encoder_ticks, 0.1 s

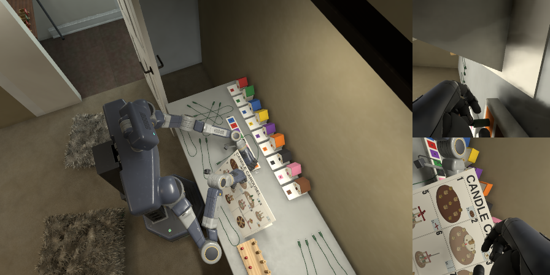R joints 70 67 -85 131 43 -82 17, 421 -222 263, 17 -30 -94, 86 50 -1, 12, tips 17 28 106, 17 66 108, 6 44 74, -10 40 66, -21 39 60. L joints 0 46 -52 35 99 -41 -133, 609 -95 38, 59 -32 -74, 36 93 -11, 13, tips 18 -27 107, 18 -67 107, 6 -43 74, -10 -40 67, -22 -39 58. Torso joints 618. Base. Camera 155 -547 1607, 14 42 -89, 93 -37 -3
2846,2805,1083,3536,2541,1119,2241,12,17,28,106,17,66,108,6,44,74,-10,40,66,-21,39,60,2046,2574,1452,2451,3179,1576,537,13,18,-27,107,18,-67,107,6,-43,74,-10,-40,67,-22,-39,58,618,0,0,2048

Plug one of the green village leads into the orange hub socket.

2846,2805,1082,3538,2540,1118,2242,12,17,28,106,17,66,108,6,44,74,-10,40,66,-21,39,60,2146,2538,1386,2615,3085,1573,666,12,17,-28,106,18,-67,108,6,-44,74,-11,-40,67,-22,-39,59,618,0,0,2048
